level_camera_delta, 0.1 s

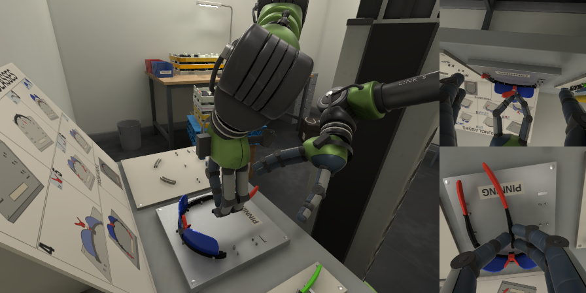R 15 255 310, 0 100 0, 46 0 -89, 1, tips 0 -10 145, 12 8 147, -12 8 147. L 129 262 373, -77 57 -28, 38 6 -92, 126, tips 0 75 145, 12 -74 147, -12 -74 147. Base. Camera 313, 2 43 90, 100 -4 0

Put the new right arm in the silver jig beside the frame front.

R523507452497500498499t500505498i500495498m500497498 L500500500500500500500 B500500500
